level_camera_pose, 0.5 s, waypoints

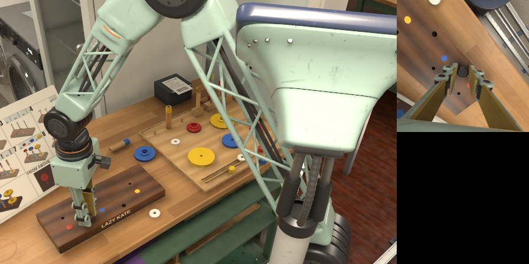R -279 940 807, 1 100 0, -16 0 -99, 28. Base. Camera 1012, 2 62 79, 100 -4 0
R430735452501600500484500401028 B500500500

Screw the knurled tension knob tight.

R430734452500600500484500401039
